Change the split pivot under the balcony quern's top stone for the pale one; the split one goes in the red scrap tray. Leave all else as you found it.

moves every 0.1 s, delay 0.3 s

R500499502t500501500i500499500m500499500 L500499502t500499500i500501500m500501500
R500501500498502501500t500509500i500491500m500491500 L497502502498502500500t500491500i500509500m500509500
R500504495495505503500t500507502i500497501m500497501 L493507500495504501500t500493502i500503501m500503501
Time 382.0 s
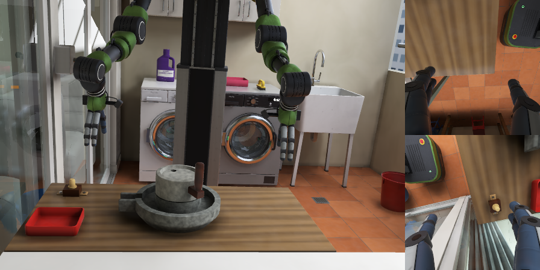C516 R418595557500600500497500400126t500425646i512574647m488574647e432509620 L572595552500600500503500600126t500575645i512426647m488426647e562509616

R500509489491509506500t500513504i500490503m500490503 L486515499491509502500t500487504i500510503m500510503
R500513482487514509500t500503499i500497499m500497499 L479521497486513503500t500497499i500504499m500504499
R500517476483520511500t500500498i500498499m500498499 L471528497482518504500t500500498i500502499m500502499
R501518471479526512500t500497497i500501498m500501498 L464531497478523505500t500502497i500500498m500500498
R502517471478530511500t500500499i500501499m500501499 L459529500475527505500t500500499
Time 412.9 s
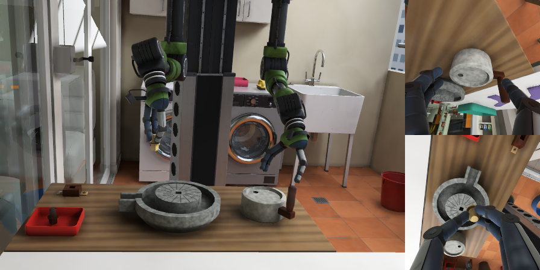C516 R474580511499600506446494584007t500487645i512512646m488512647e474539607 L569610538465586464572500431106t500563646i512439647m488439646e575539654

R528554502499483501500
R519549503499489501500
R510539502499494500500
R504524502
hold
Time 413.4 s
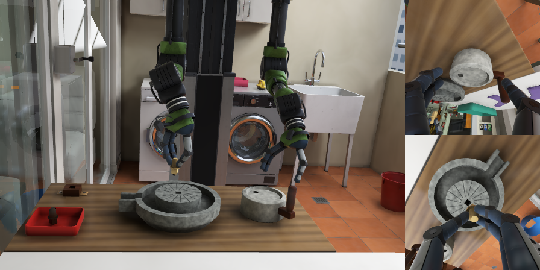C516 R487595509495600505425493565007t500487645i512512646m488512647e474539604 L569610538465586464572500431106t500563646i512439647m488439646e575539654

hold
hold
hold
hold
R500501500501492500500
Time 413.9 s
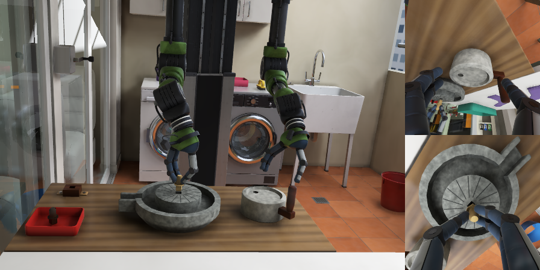C516 R491609510494600504420493559007t500487645i512512646m488512647e474539604 L569610538465586464572500431106t500563646i512439647m488439646e575539654

R500502499501486500500
R500503499501486500500
R500504500
R500505501
R500505501
R500507501
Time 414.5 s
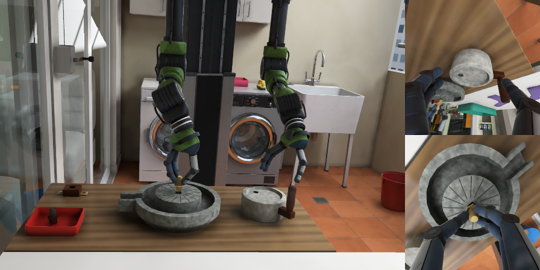C516 R491609510494600504414493550007t500487645i512512646m488512647e474539601 L569610538465586464572500431106t500563646i512439647m488439646e575539654

R500508501
R500509501
R500508501
R500507501
R500505501
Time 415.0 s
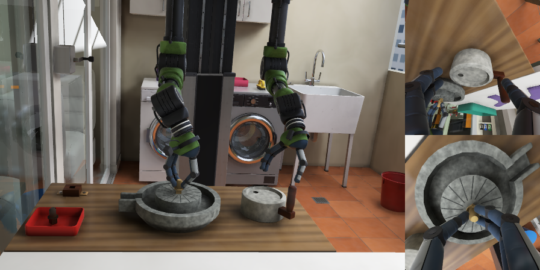C516 R491612510494600504412493548007t500487645i512512646m488512647e474539600 L569610538465586464572500431106t500563646i512439647m488439646e575539654

hold
hold
hold
R500501501t500504498i500497499m500496498
Rt500499500i500499500m500500501
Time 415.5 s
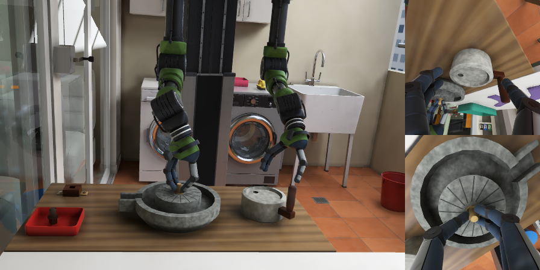C516 R491615509494600504413493548007t500487645i512512646m488512647e474539600 L569610538465586464572500431106t500563646i512439647m488439646e575539654

R500491501t500498500i500502500m500501500
R502480501501501499500t500497500i500503500m500503500
R511466500502502498500t500497500i500504500m500504499
R522461500505503495500t500492500i500509500m500509500
R538469498508505492500t500485500i500516500m500516500
R550483497512507490500t500478500i500522500m500522500
R557497496514508489500t500474500i500526500m500526500
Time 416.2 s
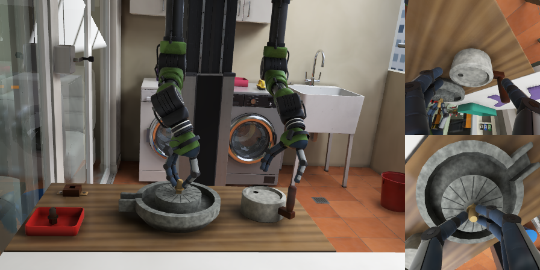C516 R492611509494600505413493548012t500484645i512514646m488514647e474539600 L569610538465586464572500431106t500563646i512439647m488439646e575539654

R560505496515508488500t500473500i500528500m500527500
R560510497515509488500t500475500i500526500m500526500
R559513498515510488500
R558514500514510489500
R556514501512511489500m500503499
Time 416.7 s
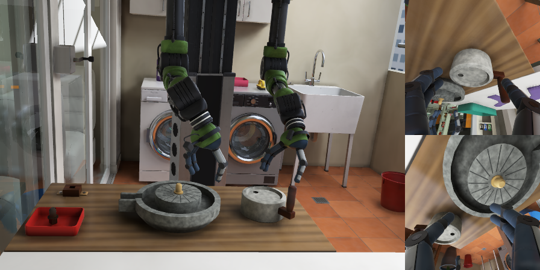C516 R512603509508597521417495555073t500454646i512544647m488544647e477538591 L569610538465586464572500431106t500563646i512439647m488439646e575539654

R547512502509510490500
R536509502505508492500
R521505502502505495500
hold
hold
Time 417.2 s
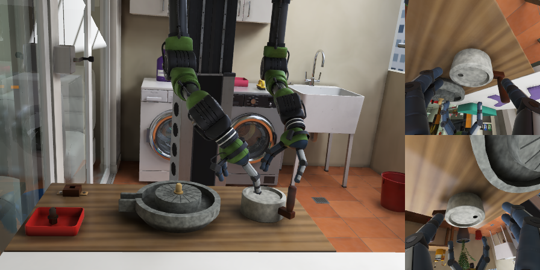C516 R536609509527589537425495566106t500438646i512561647m488561647e483535579 L569610538465586464572500431106t500563646i512439647m488439646e575539654

hold
hold
hold
hold
hold
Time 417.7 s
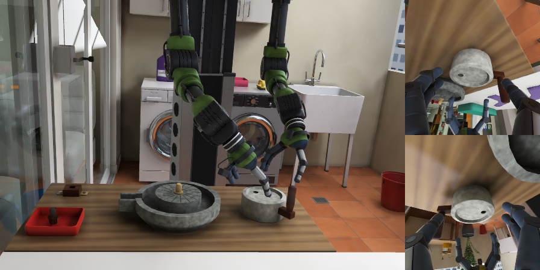C516 R542610509532587538428497569106t500438646i512561647m488561647e484535578 L569610538465586464572500431106t500563646i512439647m488439646e575539654

R500500500
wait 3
R501506503 L499507500
R503515505 L497516499
R505526508 L495528497
R507533509500501499500 L493535495
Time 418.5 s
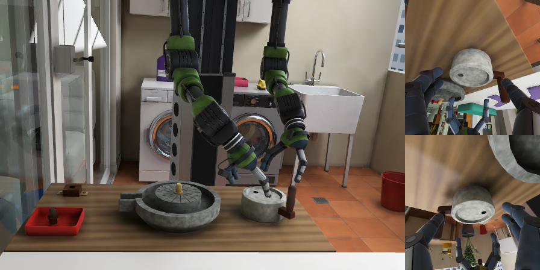C516 R542610509532587538428497569106t500438646i512561647m488561647e484535578 L569610538465586464572500431106t500563646i512439647m488439646e575539654

R507535509 L493536494
R507534508 L493534494
R506529507 L494529495
R505523506t500503500i500497500m500496500 L495524497t500496500i500504500m500505500
R504515506t500511500i500489500m500488500 L495515497t500488500i500512500m500513500
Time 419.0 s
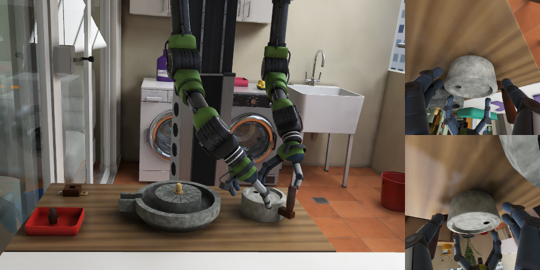C516 R544622512533586538428497569106t500438646i512561647m488561647e485534575 L567622536465586464572500431106t500563646i512439647m488439646e575539648

R504507506t500511500i500489500m500488500 L495507497i500512500
R505502506t500507500i500495500m500499500 L495501496t500499500i500500501m500501500
R506500506t500502501m500494502 L496499495t500496501i500502501m500506501
R506500506500500500500t500513501i500492501m500484502 L495499494t500484501i500510501m500515502
R506500507t500526499i500483500m500473501 L495499493t500471499i500522500m500525501
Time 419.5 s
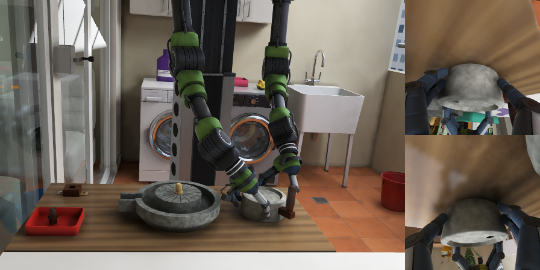C516 R546630514533587537428497569091t500446646i512552647m488558646e488531571 L565630534465586464572500430089t500554646i512449647m488445646e574539642

R506500508t500527498i500482500m500470501 L493498492
R507500510t500530496i500483498m500464499 L491498492t500468496i500517498m500532499
R507500511t500531496i500484498m500465499 L490498491t500468495i500516497
R508498512 L490497490t500469496
R508492512 L490490490t500471497i500513498m500529499
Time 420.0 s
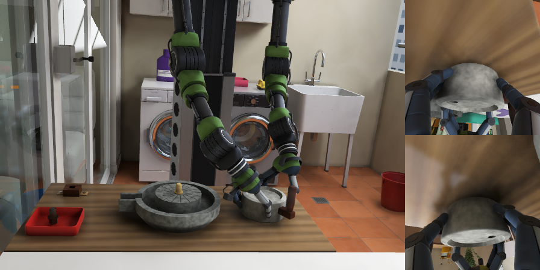C516 R547630514533587536428498569087t500448646i512544647m488561646e488532571 L565630533466587465572500431084t500552646i512458648m488443646e574539641

R507485512 L490481490t500476499i500510499m500526500
R508476512 L490471490t500480499i500507499m500523500
R508470511 L490463489t500483500i500503500m500521501
R508469511t500529497i500484499m500466500 L491460489t500485500i500501500m500519501
R508473511 L491464489t500487501i500499500m500518501
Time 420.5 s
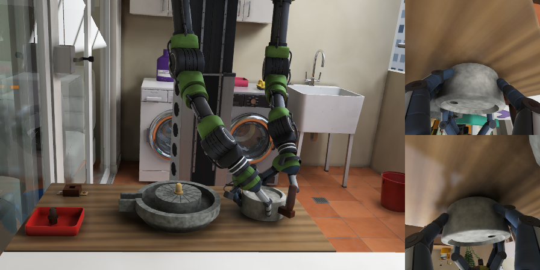C516 R547628514531588536428498569086t500449645i512544647m488561645e488533574 L565630534466588466572501431084t500552645i512460647m488443646e574539641

R508482510t500528497i500485499m500467500 L491473489t500488501m500517501
R508490510
L491487488t500485500i500501500m500518501
Lt500482500i500504500m500521501
Rt500527497 Lt500480500i500505500m500522501
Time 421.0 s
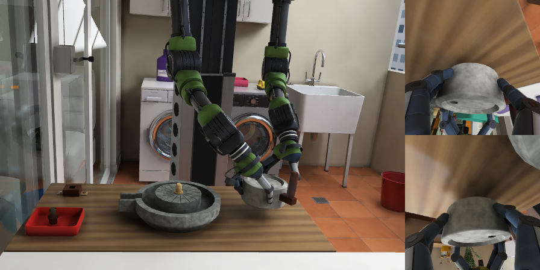C516 R547619515531588536428498569086t500449645i512544647m488562645e485535580 L564620534466588466572501431085t500553645i512459647m488443646e574539646

Ri500486499 Lt500481500
R506492510 L490485488i500504500m500521501
R503485509t500526498 L487477487
R496476508502502498500m500468501 L480467485
R488467507502503498500 L472457484496502501500
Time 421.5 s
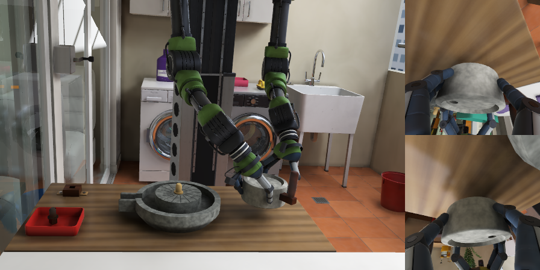C516 R547619514531588536428498569087t500449645i512544647m488562645e485535580 L565619534466588467572501431085t500553645i512459647m488443646e574539646

R476464505 L461454482t500483500
R466466503502504498500 L451457480496503502500
R457473502502504498500 L442464479496503502500
R452480501502504499500 L438471477497504503500
R450485500503504499500 L435475477497504503500
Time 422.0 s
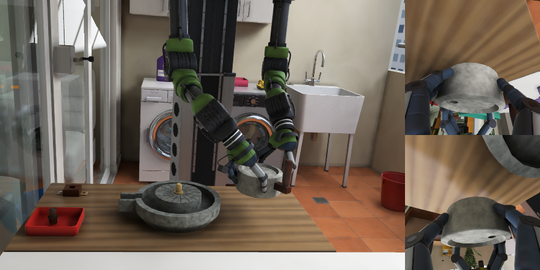C516 R540609513532588535429498570087t500449645i512544647m488562645e482537584 L558609532466588467571501430085t500553645i512459647m488443646e574539647

R450487500503504499500 L434477477497504503500
R450489500502504498500 L434478478
R449490501502504498500 L433480478496503502500
R449493501502504499500 L433483479496504503500
R449496501502505499500 L433486479496504503500
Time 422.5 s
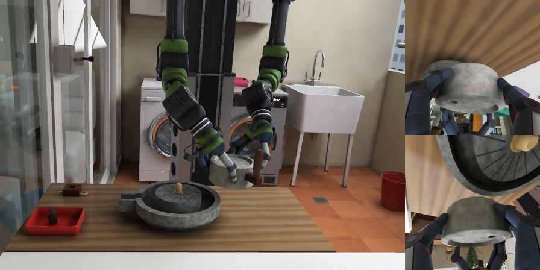C516 R517602508534588534433498574087t500449645i512544647m488562645e477538588 L536602526465588469567501426085t500553645i512458647m488442646e571539639

R451499501502505499500 L434488479497504503500
R453500501 L436490479497504503500
R460500502503504499500 L443490481497503503500t500482500
R470500504 L452489484497502503500
R484500507502502498500 L464488487
